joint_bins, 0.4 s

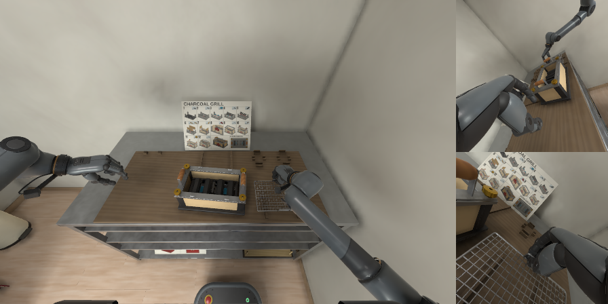R joints -1 39 -26 115 9 -54 37, 539 -229 92, 15 2 -99, 98 10 15, 0, tips 17 49 120, 25 58 124, 6 55 123, -14 59 120. L joints -15 75 16 101 128 -70 -71, 454 402 231, 14 -29 -95, -39 86 -32, 20, tips 17 -21 123, 26 -71 125, 6 -44 74, -13 -41 67. Torso joints 777. Base. Head 0 45. Camera 132 0 695, 71 0 -71, 0 -100 0

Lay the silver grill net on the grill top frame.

138 139 142 157 150 95 127 0 129 134 123 128 125 126 128 125 126 128 128 128 128 128 128 128 128 128 128 53 128 128 128 128 128 128 128 128 128 128 128 128 128 128 128 128 128 128
